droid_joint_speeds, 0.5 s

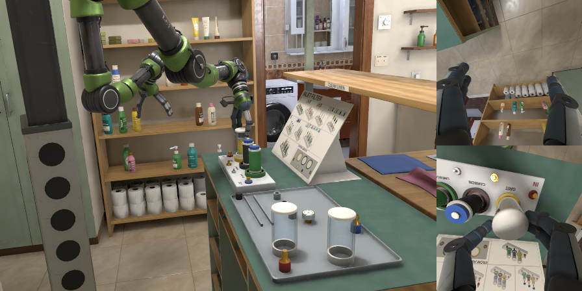R joints -36 38 52 -30 -113 -57, 566 74 1010, 0 5 -100, 6 100 5, 51, tips 0 -34 145, 12 34 146, -12 34 147. L joints 32 -6 120 -41 -113 -83, 344 462 1051, 17 10 -98, -78 62 -7, 126, tips 0 75 145, 12 -74 147, -12 -74 147. Torso joints 806. Base. Camera -162 -1171 1345, 43 86 -26, 89 -46 -5

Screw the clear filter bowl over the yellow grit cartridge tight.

[-0.05, -0.25, 0.43, -0.26, 0.53, -1.13, 0.54, 0.000, -0.018, 0.002, 0.000, 0.018, 0.001, 0.000, 0.018, 0.002, 0.00, 0.00, 0.01, 0.00, 0.00, 0.00, 0.00, 0.000, 0.000, 0.000, 0.000, 0.000, 0.000, 0.000, 0.000, 0.000, 0.000, 0.000, 0.000, 0.000]
